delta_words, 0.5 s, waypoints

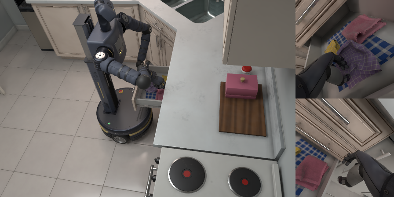R -72 1504 1355, 7 100 -2, 98 -7 -21, 44, tips 15 17 125, 24 76 126, 6 76 125, -10 40 66, -22 40 59. L -150 1724 1610, -6 100 1, -97 -6 21, 18, tips 15 -29 124, 24 -60 125, 6 -63 125, -10 -40 66, -21 -39 60. Base. Camera 2196, -9 77 64, 99 11 0

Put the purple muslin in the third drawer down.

R close 1t500500500i500500500m500500500r500500500l500500500 L right 7 down 2 near 1 tipaway 1 close 17t500492500i500510500m500510500r500500500l500500500 B500500500
